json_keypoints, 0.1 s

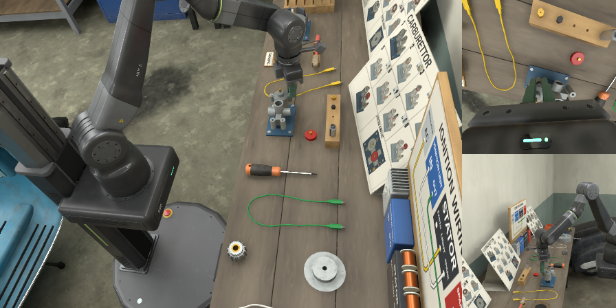R 515 320 918, 0 0 -100, 35 -94 0, 12. Base. Camera 635 -521 1732, -25 57 -78, 97 19 -18
{"arm": {"points": [514.8, 319.2, 1037.8, 509.3, 334.5, 917.8, 520.6, 304.5, 917.8]}, "base": [0.0, 0.0, 0.000]}

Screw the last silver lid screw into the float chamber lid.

{"arm": {"points": [512.9, 321.8, 1037.9, 500.4, 332.3, 917.9, 525.0, 311.8, 917.8]}}
